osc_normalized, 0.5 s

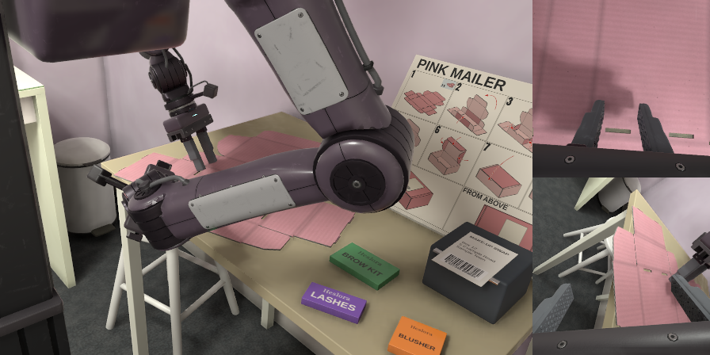R 164 114 64, 34 78 -52, 59 26 77, 110. L 369 244 38, 19 -42 -89, -91 -41 0, 37. Base. Camera -184 -638 551, 57 68 -47, 78 -62 5

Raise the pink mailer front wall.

[-0.023, 0.044, -0.179, 0.000, 0.000, 0.000, -1.00, 0.005, -0.027, -0.135, -0.039, -0.019, -0.006, 0.46, 0.000, 0.000, 0.000]
